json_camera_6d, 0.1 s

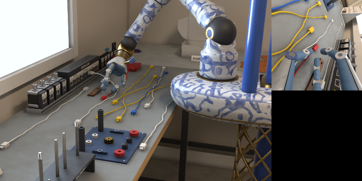R -112 -15 1634, -32 77 -55, -90 -42 -7, 25, tips 0 -21 146, 18 10 146, -18 11 146. Base. Camera 527, 2 -95 -31
{"arm": {"position": [-0.112, -0.015, 1.634], "rotation": [0.286, -0.472, -0.834, -0.903, -0.424, -0.069], "gripper": 0.025, "thumb": [0.000, -0.021, 0.146], "index": [0.018, 0.010, 0.146], "middle": [-0.018, 0.011, 0.146]}, "base": [0.000, 0.000, 0.000]}

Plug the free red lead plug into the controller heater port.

{"arm": {"position": [-0.114, -0.013, 1.632], "rotation": [0.285, -0.471, -0.835, -0.903, -0.425, -0.068], "gripper": 0.025, "thumb": [0.000, -0.021, 0.146], "index": [0.018, 0.010, 0.145], "middle": [-0.018, 0.011, 0.146]}, "base": [0.000, 0.000, 0.000]}
